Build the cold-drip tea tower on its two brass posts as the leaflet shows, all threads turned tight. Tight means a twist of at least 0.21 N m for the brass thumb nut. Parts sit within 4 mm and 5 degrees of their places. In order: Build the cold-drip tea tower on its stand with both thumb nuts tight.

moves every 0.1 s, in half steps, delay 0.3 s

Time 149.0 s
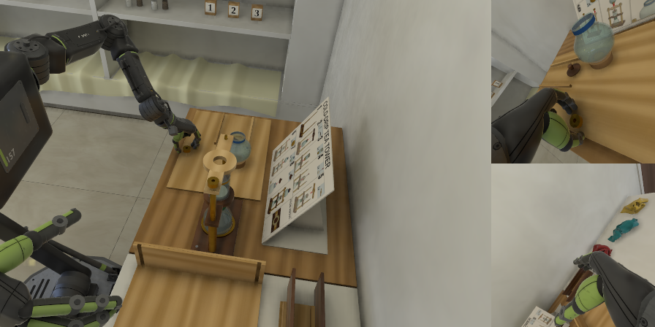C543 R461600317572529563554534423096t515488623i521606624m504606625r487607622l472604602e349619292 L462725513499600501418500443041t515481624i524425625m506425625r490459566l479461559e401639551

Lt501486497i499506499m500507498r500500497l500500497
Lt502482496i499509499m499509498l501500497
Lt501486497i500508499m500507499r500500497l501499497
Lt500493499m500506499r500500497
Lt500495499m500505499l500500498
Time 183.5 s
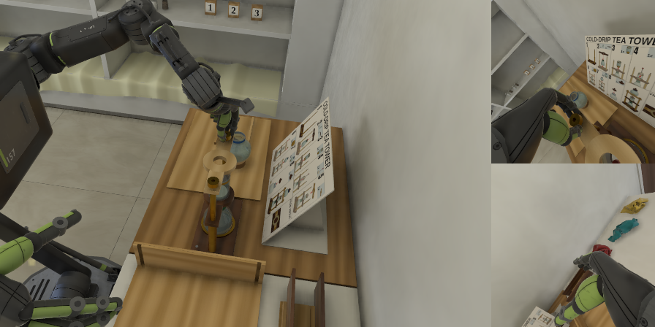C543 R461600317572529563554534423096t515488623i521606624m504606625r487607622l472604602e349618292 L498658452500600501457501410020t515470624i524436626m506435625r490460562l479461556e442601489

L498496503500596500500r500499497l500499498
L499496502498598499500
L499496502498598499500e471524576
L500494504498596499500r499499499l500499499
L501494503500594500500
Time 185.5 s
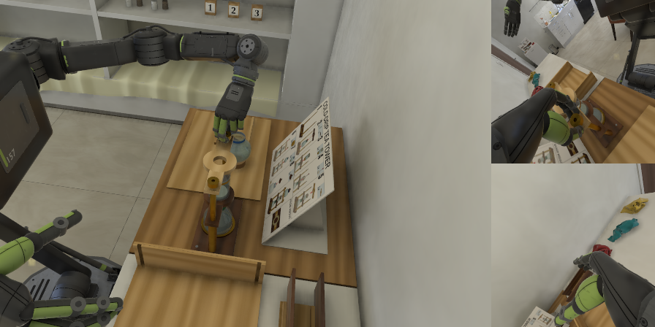C543 R461600317572529563554534423096t515488623i521606624m504606625r487607622l472604602e349618292 L498657452501600501540499592025t517474625i524434626m506434625r490457556l478459551e444624500

L496496502497400501500t499501500r500502504l500501503
L496496500497402501500r500503505e457472568
L496498500497408501500r500501506l501501505
L497498501498412499500
L497498501500414500500t499500500r500500504l501501504
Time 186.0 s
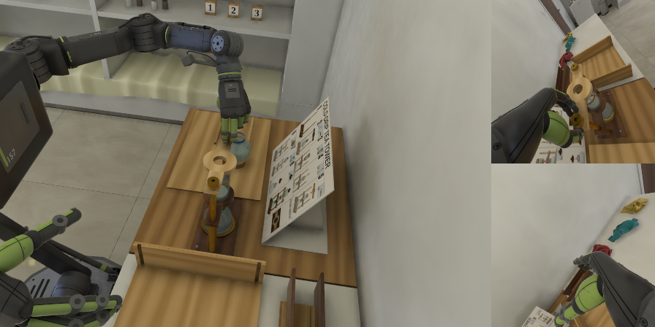C543 R461600317572529563554534423096t515488623i521606624m504606625r487607622l472604602e349618292 L498658452500600501470499595031t516476625i524430626m506431625r490459559l478460553e437623519

L497496501498416499500l500500502e494458494
L498498499498416499500e502450478
L497498501499410502500r500500501l500500501
L499498502499400502500
L499498502500394500500e531466425
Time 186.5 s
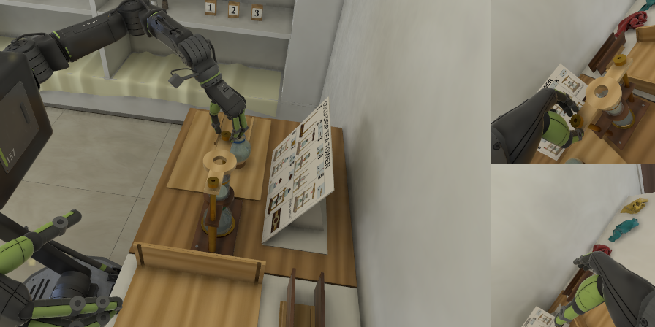C543 R461600317572529563554534423096t515488623i521606624m504606625r487607622l472604602e349619292 L498658452500600501407500536032t515477625i524430626m506431625r490460565l479461559e431610523

L499500502500390500500
L497498501500390500500e533482403
L497502501499388502500
L496500502501388503500e527498391
L494502501501388503500e520502390
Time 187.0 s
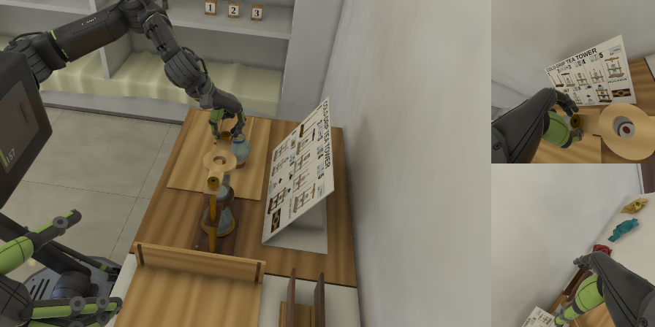C543 R461600317572529563554534423096t515488623i521606624m504606625r487607622l472604602e349618292 L498658452500600500419500441032t515477625i524430626m506431625r490460566l479461560e438602504

L496498500502406501500t500494500i500506500m500504501e511508408
L494500501499436502500e507506433
L494498501499466502500t500494500i500506500m500505500
L496498502500486500500t500495499i500501499m500500499
Lt500497499i499503499m500503499
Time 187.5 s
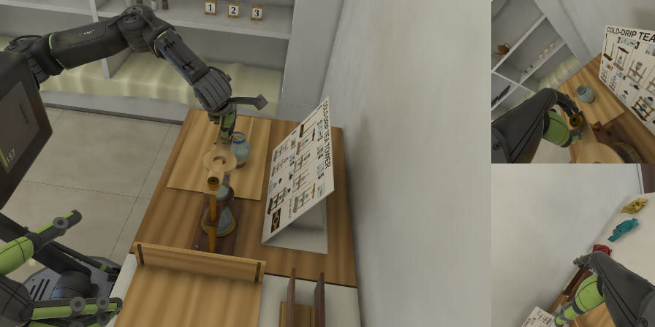C543 R461600316572529563554534423096t515488623i521606624m504606625r487607622l472604602e349618292 L498657452500600501491501400026t515474625i524433626m506432626r490460566l479461560e443603483

Lt501492497i499506498m500505498r500500498l500500499
L496498502t501486496i498509498m500508498r500500497l501500497
L496498502500510500500t502478492i498513496m500511495r500500497
L496496502500524500500t503470488i497517495m499515494r500500497l501499497
L497496501500534500500t503473490i497515495m499513495r500500497
L496496502500538500500t502479493i498512496m500510496r500500497l500500498e493482526
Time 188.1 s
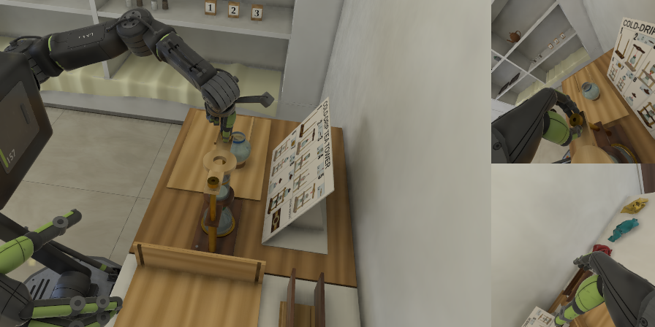C543 R461600317572529563554534423096t515488623i521606624m504606625r487607622l472604602e349619292 L498658452500600501500501400020t515470624i524436625m506435625r490460564l479461558e443603479

L496496502498540499500r500500497l500500498
L499496502498542499500i498513496l500500498
L499496502500542500500t501479492r500499497l500499498
L499496502500542500500l500499498
L499496502500540500500e490488531
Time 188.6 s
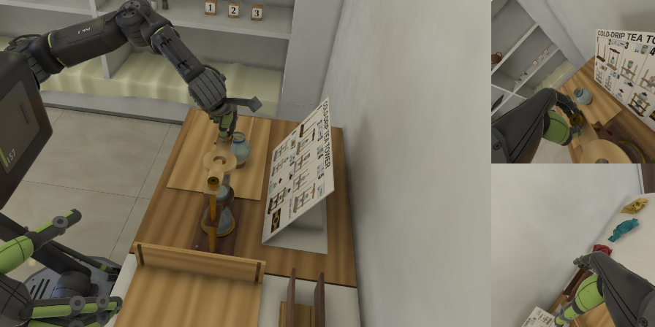C543 R461600317572529563554534423096t515488623i521606624m504606625r487607622l472604602e349618292 L498658452500600501471501404018t516469624i525436625m506436625r490460560l479460554e441600486

L499496502500540500500r499499499l500499499
L499494502500542500500
L499494502498542499500r500499499l500499499
L499494502498540499500t501477492r500499499
L499494502500540500500t502474490i497514495m500512495
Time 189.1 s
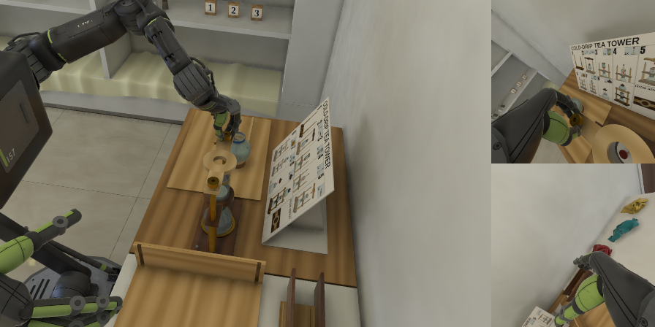C543 R461600317572529563554534423096t515488623i521606624m504606625r487607622l472604602e349618292 L498658452500600501433501426018t515469624i524436625m506436625r490458557l478459551e438597497

L499494502500540500500t502471488i497516494m500513494e487498532
L499494502498540499500t502469487m500514494r500499500
L499494502498542499500
L499494502500542500500
L500494500500536500500
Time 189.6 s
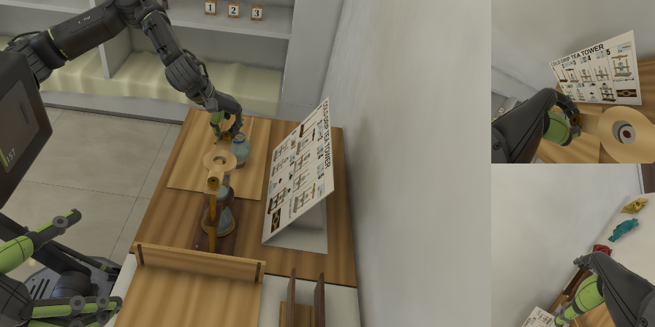C543 R461600317572529563554534423096t515488623i521606624m504606625r487607622l472604602e349618292 L498658452500600501412500453018t515470624i524437625m506436625r490457556l478458551e436598505

L500494500498524499500
L500494500498516499500
L498494499498514499500
L498494499498514499500e495496508
L499494502500514500500
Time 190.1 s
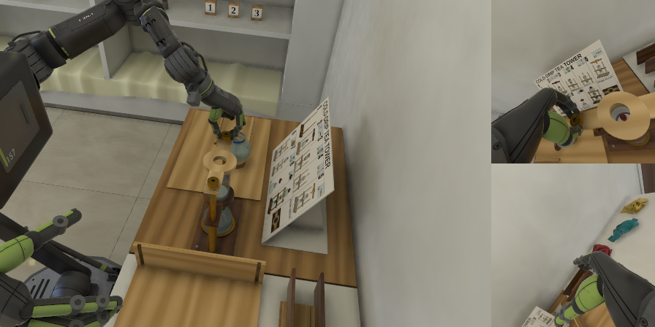C543 R461600317572529563554534423096t515488623i521606624m504606625r487607622l472604602e349619292 L498658452500600501401500486018t518470624i524437625m506437625r490457556l478458551e433600514

L499494502500514500500
L499494502500514500500t498469487
L499494502500514500500
L499494502498514499500
L498494503498514499500
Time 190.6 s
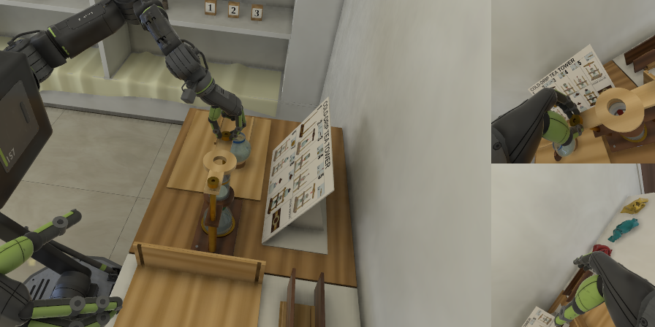C543 R461600317572529563554534423096t515488623i521606624m504606625r487607622l472604602e349618292 L498658452500600501400500499017t518470624i524438625m506437625r490457556l478458551e432601517

L498494503500514500500t496468486i498513495m500512495
L499494502500514500500
L499494502500514500500
L498494503500514500500
L498494503500514500500t495469486
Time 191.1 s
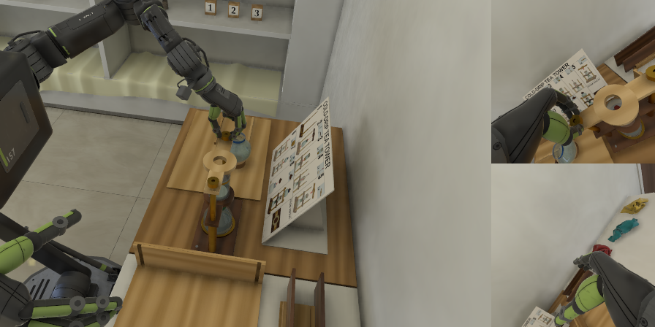C543 R461600317572529563554534423096t515488623i521606624m504606625r487607622l472604602e349618292 L498658452500600501401500512017t518470624i524438625m506437625r490457556l478458551e431602519

L501494503500516500500
L501494503498516499500
L500494504498514499500
L500494504500514500500t493469487
L499498502500496500500
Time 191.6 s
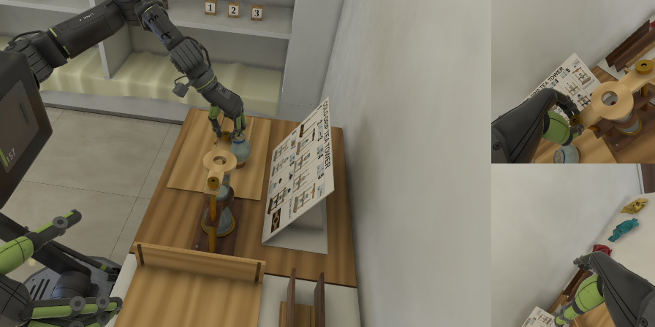C543 R461600317572529563554534423096t515488623i521606624m504606625r487607622l472604602e349618292 L498658452500600501403500525017t519470624i524438625m506437625r490457556l478458551e430604521

hold
hold
hold
Lt493469487
Lt496481494i499508498m500507497
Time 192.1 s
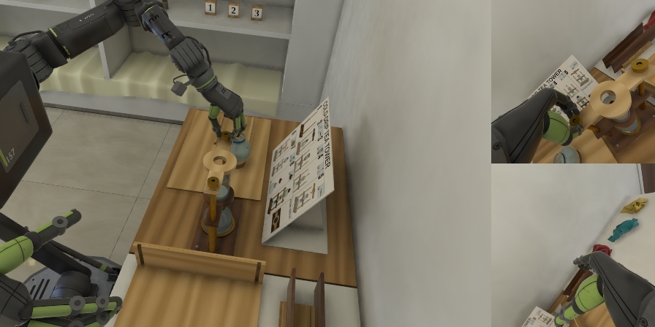C543 R461600317572529563554534423096t515488623i521606624m504606625r487607622l472604602e349618292 L498658452501600500403500526017t518470624i524438625m506437625r490457556l478458551e430604522

Lt499497499i500501499m500501499
Lt500502500i500498500m500498500
Lt499503500i500496500m500496500
Lt499507499i500492500m500493500r500501501l500501501
Lt497506499i500494500r500500503
Lt497504500r500501504l501502505
Lt498500500r500501503l501501503
Li500499500r500502506l501501505
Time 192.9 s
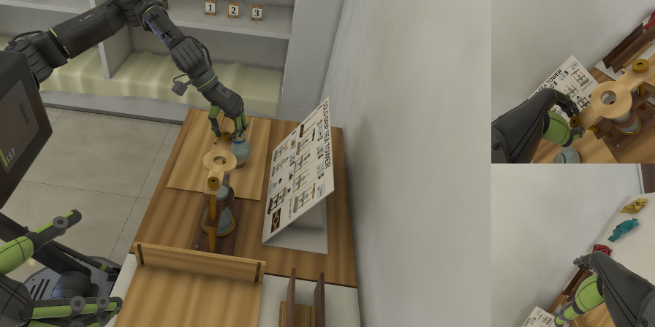C543 R461600317572529563554534423096t515488623i521606624m504606625r487607622l472604602e349618292 L498658452501600500404500526030t518476624i524432625m506431625r490457557l478459551e430604522

Ll500501504
Lr500501504l500501504
hold
Lr500500501
L498498503500494500500t500499500m500501500
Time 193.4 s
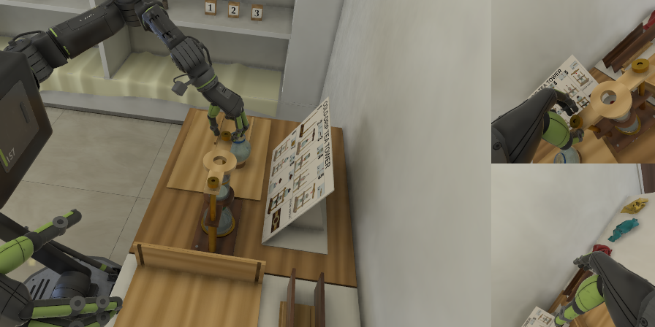C543 R461600317572529563554534423096t515488623i521606624m504606625r487607622l472604602e349618292 L498658452500600500404500526034t516478624i524430625m506429625r490459564l478461558e430604522

L498496503500480500500t500492499i499503500m500504499r500500499l501500499
L497496501500462500500t500498500i499500500m500501500r500500501l501500500
L497496501500442500500t500491499i499504500m500504499r500500499l500499499
L497498501500430500500t499503501i500499501m500499501r500500501l500500501e517470447
L499498502500424500500
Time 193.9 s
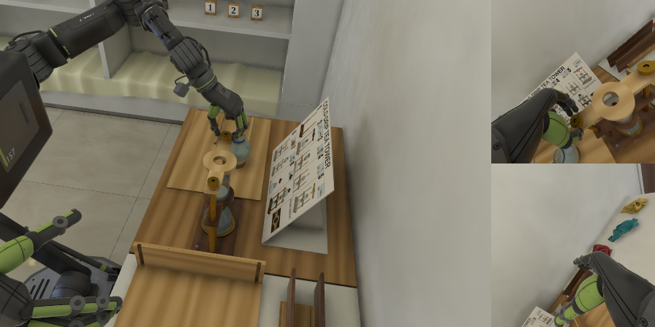C543 R461600317572529563554534423096t515488623i521606624m504606625r487607622l472604602e349618292 L498658452500600500401500511027t516473624i523431625m506431625r490460565l479461559e431603519

L499498502500424500500t500505501m500498501
L499498502500424500500t500502500m500499500
L498498503500430500500t500494500i500506500m500505500
L496498502500446500500e514496448
L496500502500464500500i500507500m500505500
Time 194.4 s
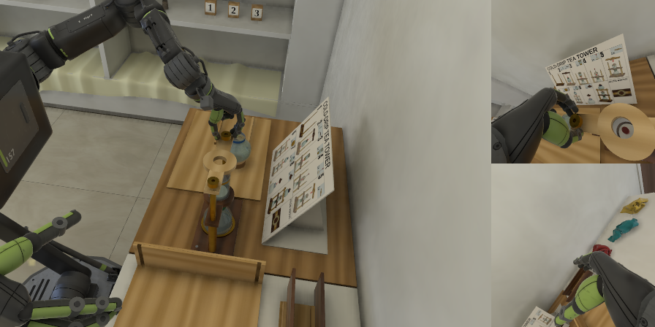C543 R461600316572529563554534423096t515488623i521606624m504606625r487607622l472604602e349618292 L498657452500600500413500451031t515476625i523430626m506431625r490460566l479461560e436598507

Lt500495500i500502500m500500499
L496500502500496500500t501491497i500505498m500506497r500500499l500500499
L496498502t503479493i499511496m499512495r500500497l500500498
Lt504470487i497517494m499517493l501500497
L496498502500506500500t504470487m499517493r500500497
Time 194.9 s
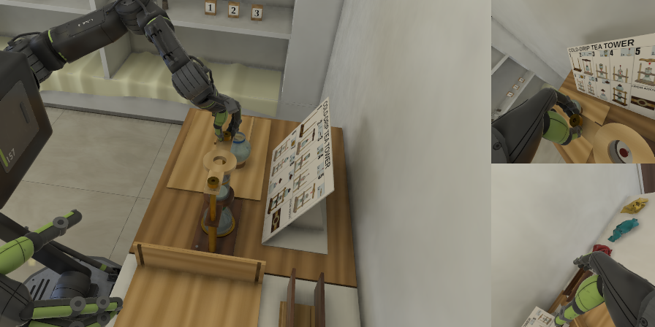C543 R461600317572529563554534423096t515488623i521606624m504606625r487607622l472604602e349618292 L498657452501600500436501423021t515470625i524436626m506433625r490460566l479461560e439598496

L496496502500518500500t504470487i497516494r500500497l501499497
L498496503500530500500r500500497
L498496503500534500500i497517494r500500497l500500498
L499496502500534500500t501470487r500500497l500500498
L499496502500534500500
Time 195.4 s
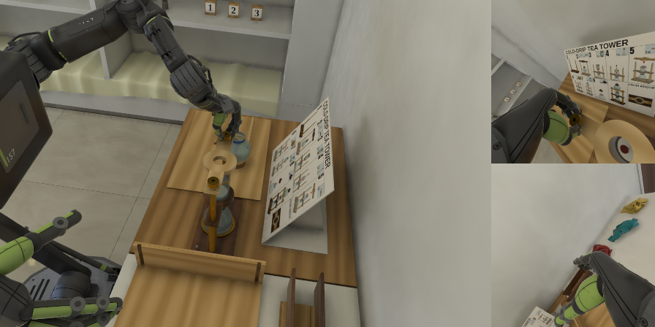C543 R461600317572529563554534423096t515488623i521606624m504606625r487607622l472604602e349618292 L498658452500600501427501431018t517468624i524437625m505435625r490460561l479460555e438598499

L499496502500534500500t498470487m500514494r500499498l500499498e489498529
L499496502500534500500
L499496502500532500500
L497496501498522499500t494471487m501512495r499499499l500499499
L497496501498514499500
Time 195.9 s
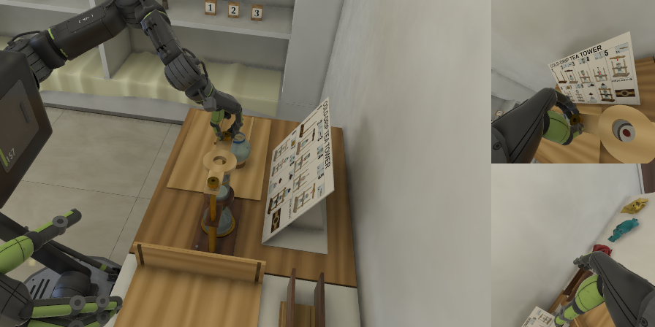C543 R461600317572529563554534423096t515488623i521606624m504606625r487607622l472604602e349618292 L498658452500600501409500458017t521468624i523436625m505437624r491459558l479460552e436598507

L497496501500514500500t491471487l500499499
L497498501500498500500r500499499
hold
Lt490471487r500499499
hold
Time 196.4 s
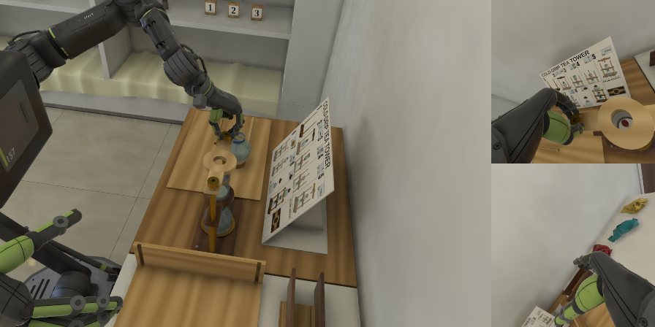C543 R461600317572529563554534423096t515488623i521606624m504606625r487607622l472604602e349618292 L498658452500600501405501468016t522468624i522436625m505438625r490458557l478458551e435599510

Lt489471487
Lt493476490i499514495m500510496
Lt496491498i500506499m500504499
Lt500501500i500499500m500499500
Lt500503500i499497500m500497500
Lt500504500i499495500m500495500
Lt497508500i500493500m501493500r500501502l500501501
Lt495506500i501496500r500502506l501502505
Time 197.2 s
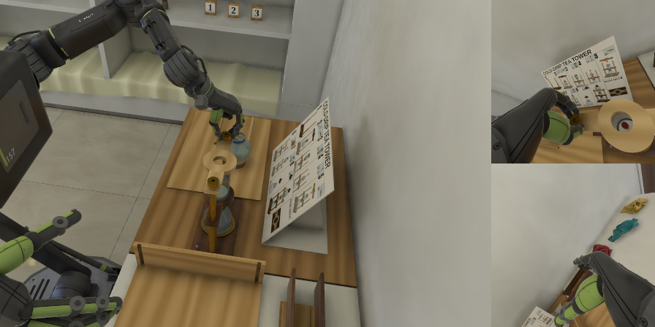C543 R461600317572529563554534423096t515488623i521606624m504606625r487607622l472604602e349618292 L498658452500600501406500467021t521470624i523434626m505435625r490457556l478458551e435599509

Lm501498500r500501505l500501504
Lt497501500m501500500l500501503
Lr500500502l500500502
Lt499500500r500500502
Li501501500r500500502l500500502
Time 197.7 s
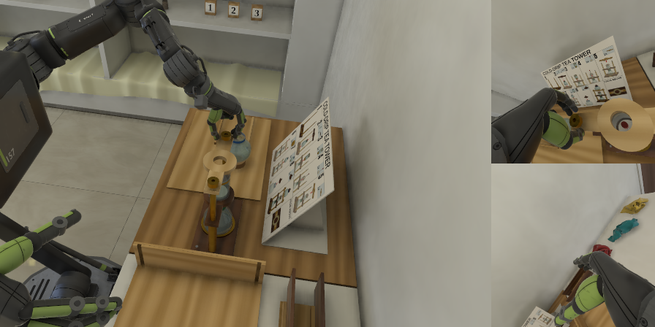C543 R461600317572529563554534423096t515488623i521606624m504606625r487607622l472604602e349618292 L498658452500600501406500467034t516477624i523429626m506429625r490459562l478460556e435599509

Lr500500502
L498496503t499504500i500496499m500496500r500500502l500500502
L497480508498498499500i500496500
L495464516498496496500t500503500r500501501l501500501
L489472536492490490500i500499500r500501501
L486492555487482487500t500505500i500496500m500496500l501501501
L490510567484476485500t500516500i500484500m500485500e471512557
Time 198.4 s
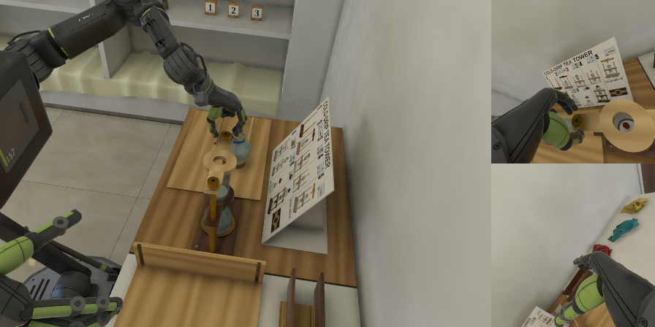C543 R461600317572529563554534423096t515488623i521606624m504606625r487607622l472604602e349618292 L498654453501600500406501465041t515481624i524425626m506425625r490459565l478460559e434598511

L494522565483474482500e472516551
L498528558483474482500
L503534554483474482500m500497500
L507538552483474482500
L508540550483474482500
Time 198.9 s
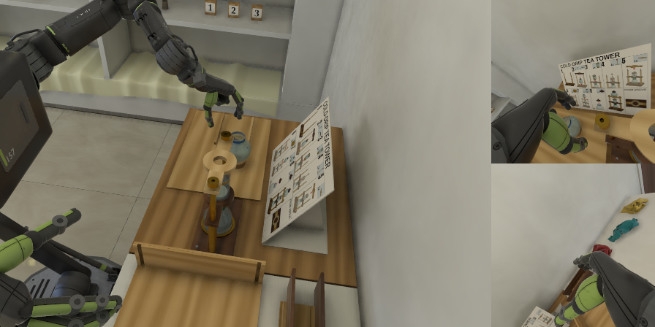C543 R461600317572529563554534423096t515488623i521606624m504606625r487607622l472604602e349618292 L496657469518598487417508446071t515496624i524410626m506411625r490460566l479461560e426602526

L508542550483476482500
L509542549483476482500
L509542549482474484500e490530520
L509544549482474484500
L510542547483474482500
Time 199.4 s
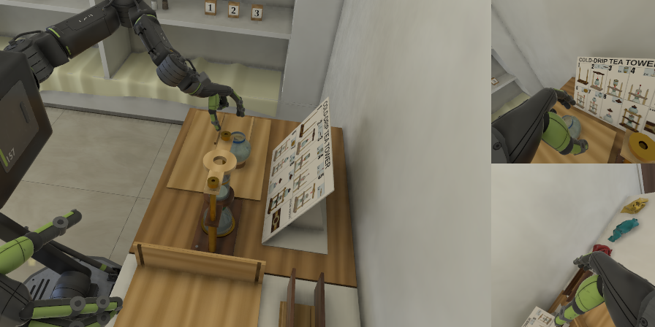C543 R461600317572529563554534423096t515488623i521606624m504606625r487607622l472604602e349618292 L500668481538590478434510426072t515497624i524409626m506410625r490460566l479461560e422613535

L510544547483474482500
L510542547485476483500
L509540546485476483500
L507532538486480484500e496538507
Re503502499 L506528532489482488500e494536506
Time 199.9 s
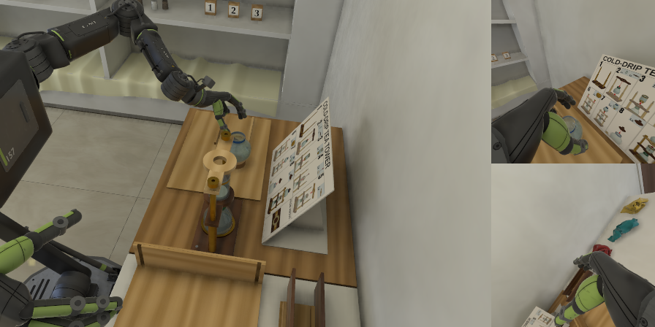C543 R461600317572529563554534423096t515488623i521606624m504606625r487607622l472604602e349618292 L504681494557579476455506411072t515497624i524409626m506410625r490460566l479461560e420622539

L504522524491486492500e495526504
L501516517494490494500e496522502
L499508509e496520502
L498508503
L499508502
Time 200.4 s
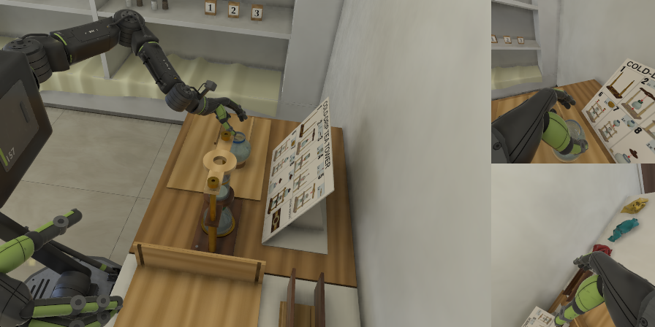C543 R461600317572529563554534423096t515488623i521606624m504606625r487607622l472604602e349618292 L507688502568570478469501405072t515497624i524409626m506410625r490460566l479461560e418630540

L499504502e496514502
Le496512502
hold
hold
hold
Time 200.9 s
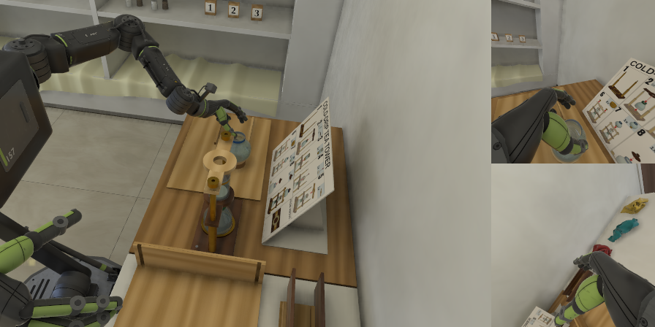C543 R461600317572529563554534423096t515488623i521606624m504606625r487607622l472604602e349618292 L507690502568570479470501405072t515497624i524409626m506410625r490460566l479461560e418633541

hold
hold
L498498499
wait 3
L496516500498500499500
L494534498e500532496
L494538498e498540496
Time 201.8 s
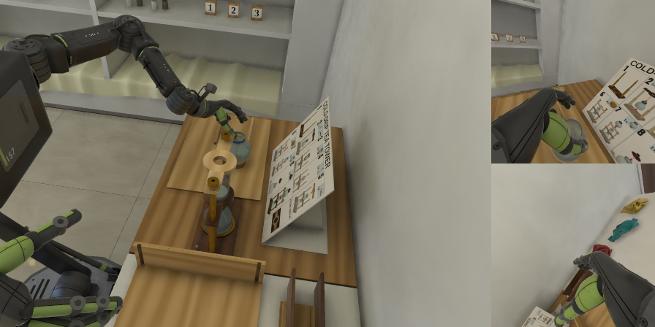C543 R461600317572529563554534423096t515488623i521606624m504606625r487607622l472604602e349618292 L507690502569570479470501405072t515497624i524409626m506410625r490460566l479461560e418634541

L496532500t500496500i500504500m500504500e498534496
L497526501t500493501i500502500m500502500l500500499e498528496
L497520501t500497500i500503500m500503500l500499500e497522498
L497510501t500493500i500502500m500503500l500500499e499512497
Lt500501500m500501500l500500501
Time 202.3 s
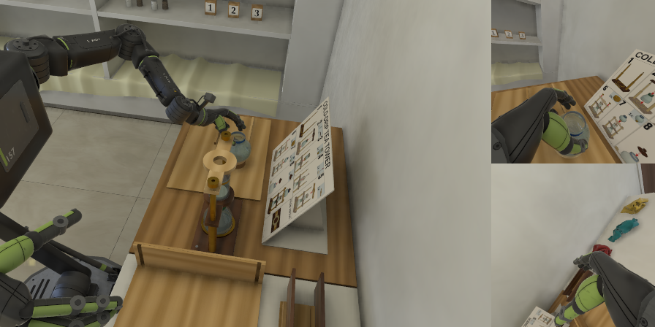C543 R461600317572529563554534423096t515488623i521606624m504606625r487607622l472604602e349618292 L506699501569569478470500405066t515493624i524412626m506412625r490460566l479461560e417642540

hold
Lt500496500i500504500m500505500
Lt500496500
Lt500496500i500504500m500505500
Lt500496500i500505500m500502500l500500499
Li500505500m500500499
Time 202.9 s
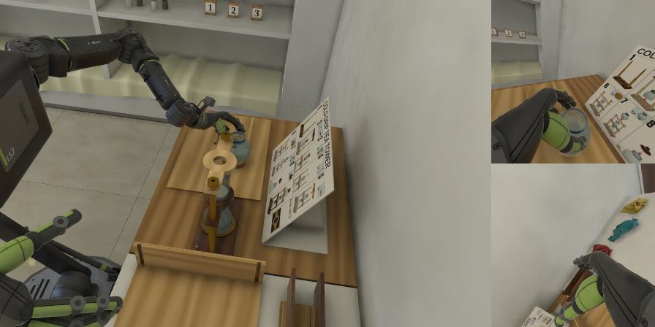C543 R461600317572529563554534423096t515488623i521606624m504606625r487607622l472604602e349618292 L506700501569569478470500405061t515491625i524415626m506415625r490460566l479461560e417644540

Lt500496500i500505500m500499500
Lt500496500i500501500
Lt500497500i500502500m500502500
Lt500490498i499506499m500506499r500500498l501500498
Lt501483497i499511498m500510498r500500497
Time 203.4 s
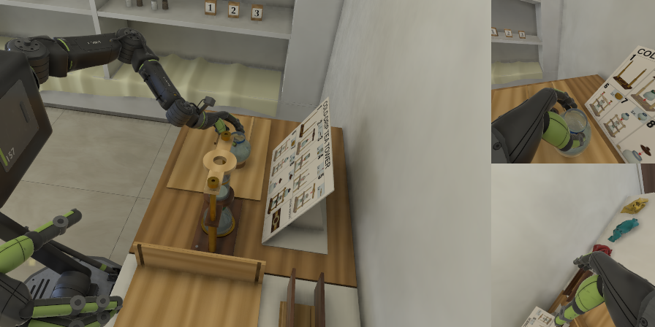C543 R461600317572529563554534423096t515488623i521606624m504606625r487607622l472604602e349618292 L506700501569569478470500405050t515485625i524421626m506418625r490460566l478461559e417644540

L497496501t501481496i499511498r500500497l501500497
L497486501t502480496i499512498m500511498r500500497
L499472502r500500497l501500498
L499456502r500500497l500499498
L497450501r500500497l500500498
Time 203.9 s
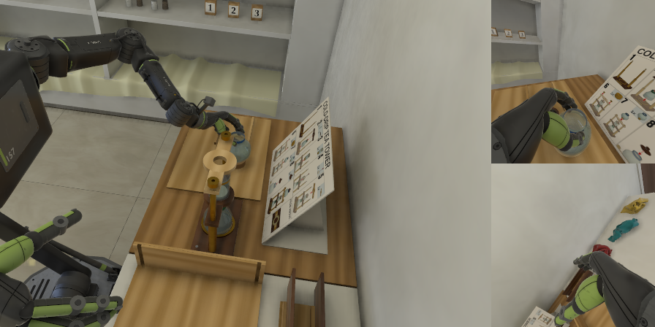C543 R461600317572529563554534423096t515488623i521606624m504606625r487607622l472604602e349618292 L506700501569570478470500405046t515482624i524422625m507420625r490460562l479461556e417643540

L497458501l500500498
L499468502r500499498l500499498
hold
L497494501
Lr500499499l500499499
